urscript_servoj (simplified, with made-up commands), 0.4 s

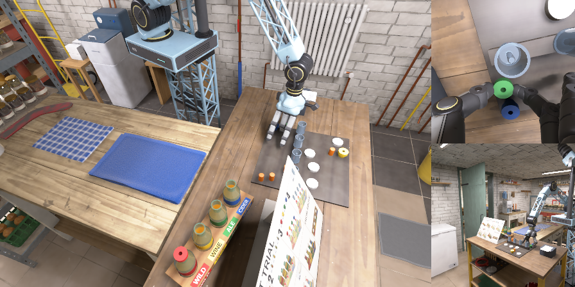R joints -90 53 6 93 -8 35 96, 5 715 42, 0 -1 -100, 100 8 0, 27, tips 0 -26 175, 30 109 170, 0 24 177, -30 109 169. Torso joints 648. Base. Camera 742 1009 776, -47 -48 -74, -65 76 -8
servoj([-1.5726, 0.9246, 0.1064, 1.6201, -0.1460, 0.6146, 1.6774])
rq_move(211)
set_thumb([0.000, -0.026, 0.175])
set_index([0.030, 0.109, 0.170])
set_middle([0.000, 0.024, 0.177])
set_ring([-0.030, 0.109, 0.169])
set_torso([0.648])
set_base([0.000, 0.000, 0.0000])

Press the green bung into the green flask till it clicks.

servoj([-1.5039, 0.8780, 0.1317, 1.6329, -0.1676, 0.6520, 1.5686])
rq_move(236)
set_thumb([0.000, -0.001, 0.165])
set_index([0.030, 0.104, 0.173])
set_middle([0.000, -0.015, 0.159])
set_ring([-0.030, 0.099, 0.174])
set_base([0.000, 0.000, -0.0002])
